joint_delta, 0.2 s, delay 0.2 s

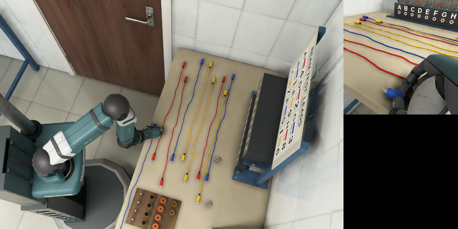R joints -27 62 128 -59 50, 458 245 817, 11 58 -81, 98 -19 0, 1, tips 18 34 106, 19 57 108, 6 44 65. Torso joints 722. Base. Camera 510 -343 2420, 3 38 -93, 100 -8 -1

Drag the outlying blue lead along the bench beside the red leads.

R479458485565520499t501507497i501493496m500500498
